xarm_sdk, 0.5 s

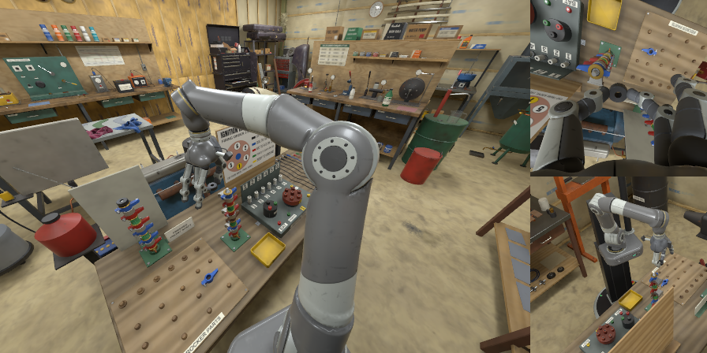R 544 93 372, 0 0 -100, -60 80 0, 28, tips 0 -27 175, 30 95 177, 0 24 178, -30 95 176. Camera 20 121 769, 73 -33 -60, -41 -91 0
arm.set_servo_cartesian([543.8, 93.5, 371.8, 180.0, 0.1, -143.4])
arm.set_gripper_position(154)
arm.move_thumb(0.0, -27.2, 175.4)
arm.move_index(30.3, 94.6, 176.6)
arm.move_middle(0.0, 23.7, 177.7)
arm.move_ring(-30.3, 94.9, 176.2)

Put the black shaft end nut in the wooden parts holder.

arm.set_servo_cartesian([520.8, 166.4, 295.4, 180.1, 0.1, -180.5])
arm.set_gripper_position(72)
arm.move_thumb(0.0, -13.9, 171.5)
arm.move_index(30.3, 94.5, 176.6)
arm.move_middle(0.0, 3.8, 170.5)
arm.move_ring(-30.3, 95.3, 176.0)
